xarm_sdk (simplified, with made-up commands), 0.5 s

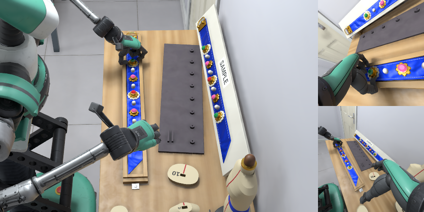R 391 -242 276, -21 37 -91, 80 60 6, 96, tips 15 -12 123, 21 106 124, 4 106 125, -13 107 122, -28 104 102. L 402 382 20, 0 0 -100, -92 -38 0, 23, tips 16 -20 107, 16 -73 108, 6 -43 74, -9 -40 64, -22 -39 58. Base. Camera 394 -1116 1305, 6 70 -71, 100 -6 2
right.set_servo_cartesian([391.2, -241.7, 276.0, 176.3, -24.7, 128.3])
right.set_gripper_position(850)
right.move_thumb(15.0, -12.1, 123.1)
right.move_index(21.1, 105.7, 124.2)
right.move_middle(4.0, 106.3, 125.3)
right.move_ring(-12.5, 106.7, 121.6)
right.move_little(-28.1, 104.4, 102.2)
left.set_servo_cartesian([401.6, 381.7, 20.3, -179.9, 0.0, -67.4])
left.set_gripper_position(208)
left.move_thumb(16.2, -19.8, 106.7)
left.move_index(16.4, -73.1, 108.0)
left.move_middle(6.5, -43.4, 73.6)
left.move_ring(-9.5, -40.2, 64.5)
left.move_little(-21.8, -39.4, 57.8)
base.move(0.0, 0.0, 0.0)

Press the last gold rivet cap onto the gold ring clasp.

right.move_thumb(14.9, -12.0, 123.1)
left.set_servo_cartesian([401.5, 381.8, 38.8, -179.9, 0.0, -67.4])
left.set_gripper_position(205)
left.move_thumb(16.2, -19.7, 106.7)
left.move_index(16.2, -72.6, 107.9)
left.move_middle(6.5, -43.5, 73.9)
left.move_ring(-9.5, -40.0, 65.1)
left.move_little(-20.8, -39.4, 59.2)
base.move(0.1, 0.1, 0.0)
